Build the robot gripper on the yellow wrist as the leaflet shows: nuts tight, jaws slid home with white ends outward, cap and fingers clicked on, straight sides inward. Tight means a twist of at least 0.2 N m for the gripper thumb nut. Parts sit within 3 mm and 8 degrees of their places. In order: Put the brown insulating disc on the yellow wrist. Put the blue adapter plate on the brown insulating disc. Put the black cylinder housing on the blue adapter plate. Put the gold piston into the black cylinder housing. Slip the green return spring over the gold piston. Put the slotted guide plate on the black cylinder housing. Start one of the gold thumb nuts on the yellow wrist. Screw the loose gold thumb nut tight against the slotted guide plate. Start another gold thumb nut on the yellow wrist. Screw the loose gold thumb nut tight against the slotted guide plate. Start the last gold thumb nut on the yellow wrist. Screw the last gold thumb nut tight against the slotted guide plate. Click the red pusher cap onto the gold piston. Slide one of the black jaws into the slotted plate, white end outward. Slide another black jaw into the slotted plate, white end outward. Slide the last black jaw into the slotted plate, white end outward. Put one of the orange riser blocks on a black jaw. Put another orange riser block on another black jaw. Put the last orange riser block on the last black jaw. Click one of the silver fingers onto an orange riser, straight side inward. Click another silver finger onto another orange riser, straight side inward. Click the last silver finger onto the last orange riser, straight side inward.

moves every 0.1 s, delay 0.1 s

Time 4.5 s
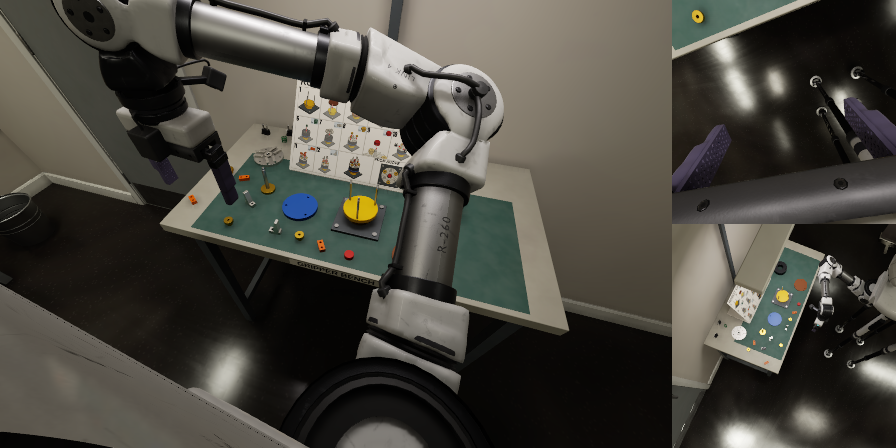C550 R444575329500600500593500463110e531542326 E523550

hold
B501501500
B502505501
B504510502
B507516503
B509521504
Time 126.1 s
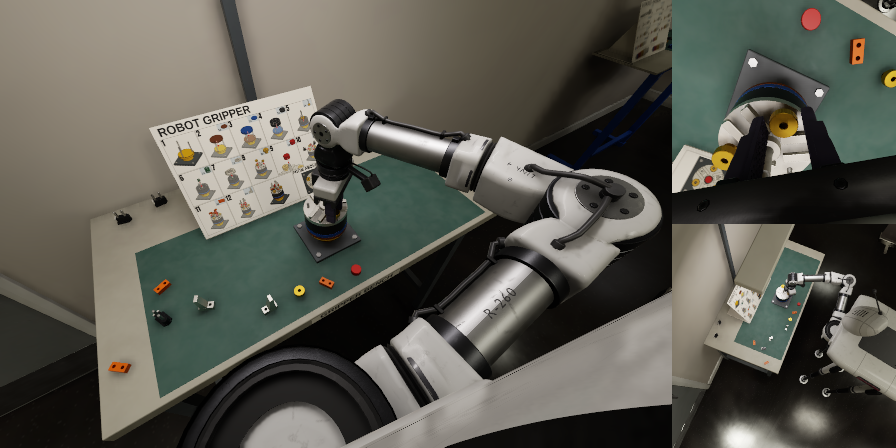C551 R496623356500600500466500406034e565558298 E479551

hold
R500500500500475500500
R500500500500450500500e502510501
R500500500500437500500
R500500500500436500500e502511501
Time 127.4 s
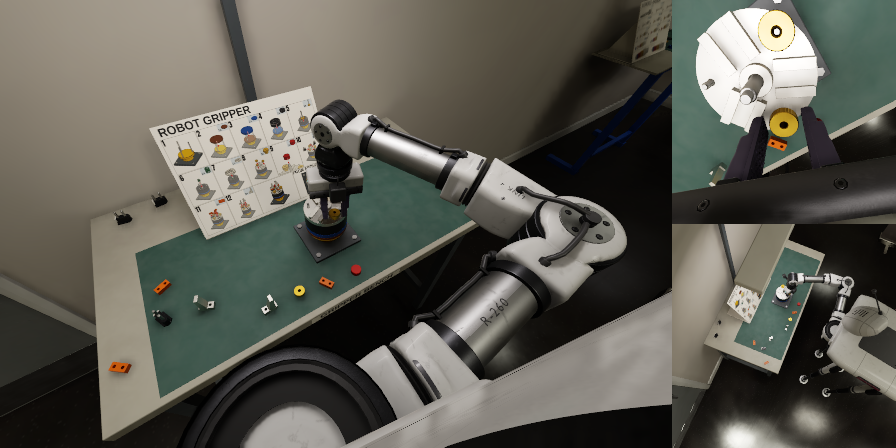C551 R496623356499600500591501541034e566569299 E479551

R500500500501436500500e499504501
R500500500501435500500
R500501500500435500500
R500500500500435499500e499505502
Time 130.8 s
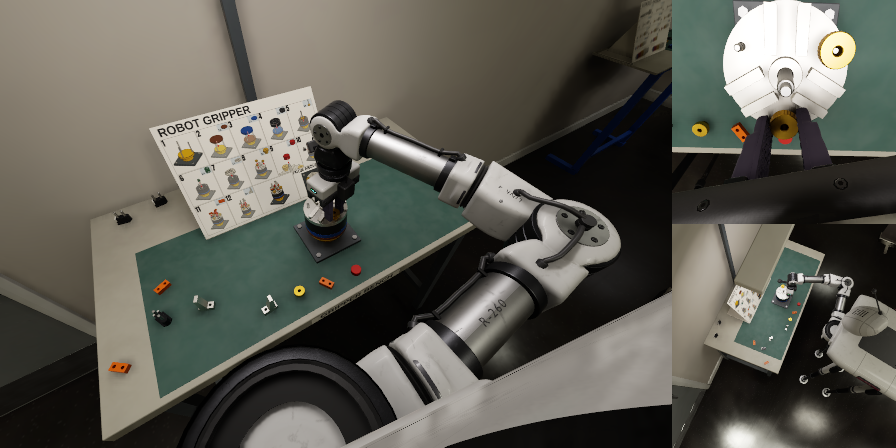C551 R496624356499600500583500556025e566570299 E479551

R500499498499565500500e500491499
R500499498499564500500e499489499
R500499498499564500500
R500499498499565501500e500491498
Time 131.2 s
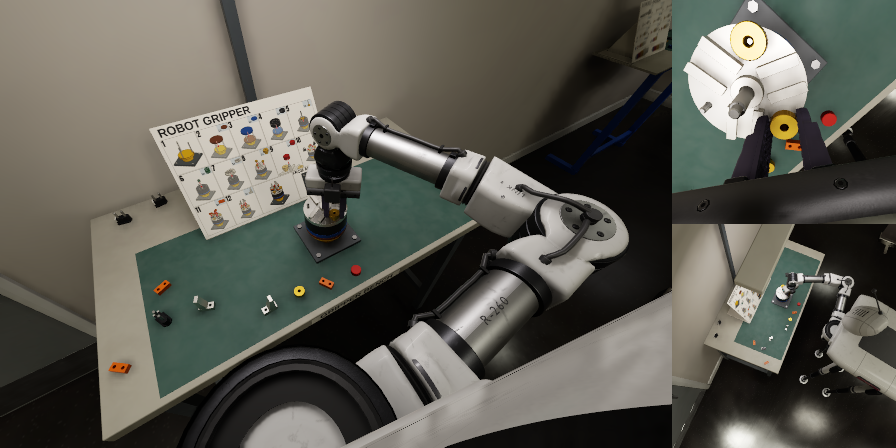C551 R496623356500600500595500470025e566566299 E479551

R500499498500565501500
R499499498500565501500e499490499
R499499498500564500500
R499499499500564501500e498488499
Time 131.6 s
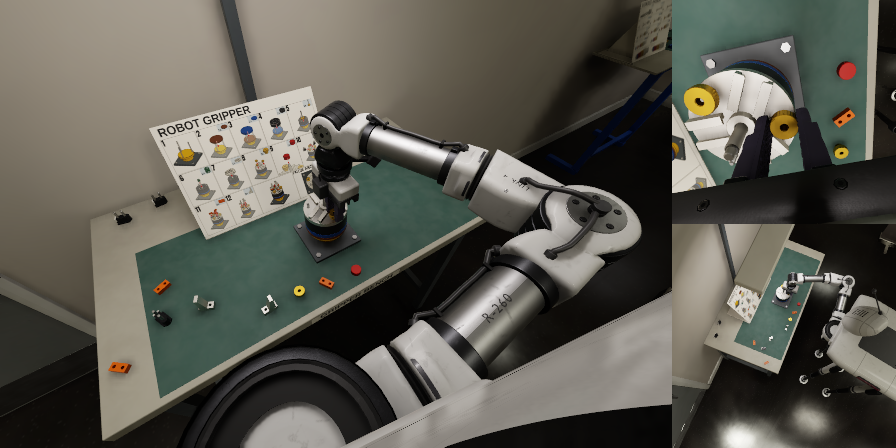C551 R496624356500600500536500407025e566563298 E479551

R499499499500561501510
R499499499500542501508
R499499500500519500500
hold
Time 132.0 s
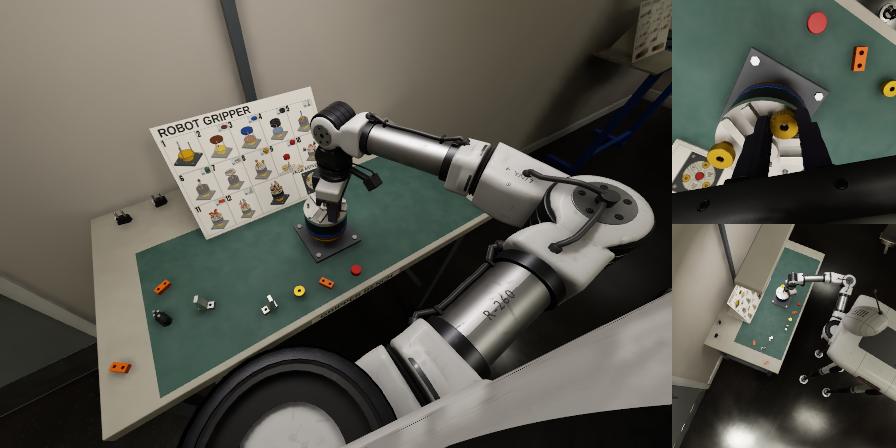C551 R496624356500600500467500406025e565560298 E479551

hold
R500499500500500501500
R500500500
hold
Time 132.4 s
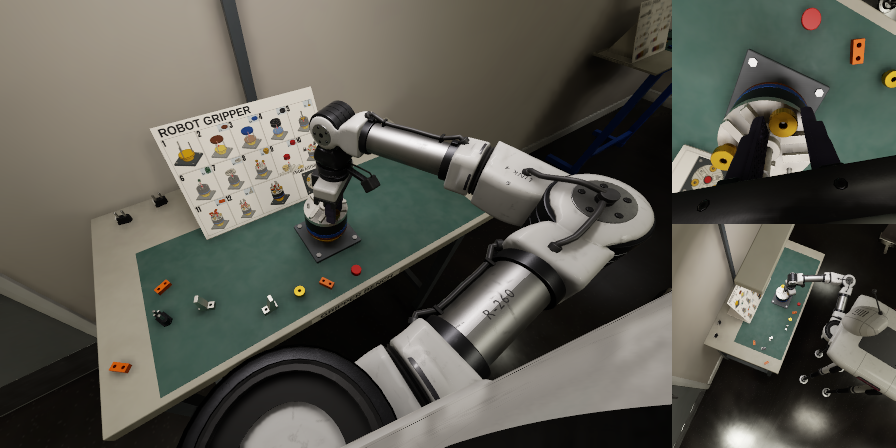C551 R496623356499600500466500406033e566560298 E479551

hold
hold
R500500500500475500500e500501500
R500500500500450500500
R500500500500436499500e502510501
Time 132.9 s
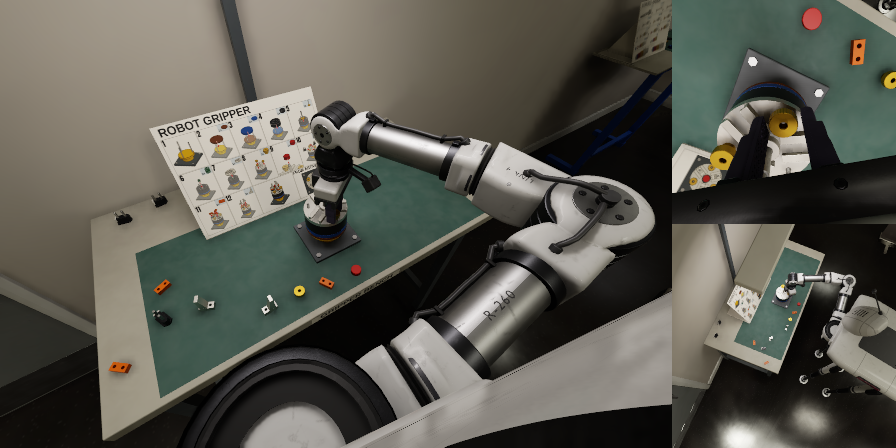C551 R496623356499600500486500401033e566561298 E479551

R500500500500436499500
R500500500500436500500e501509501
R500501500500435500500
R500500500500435500500e501507500
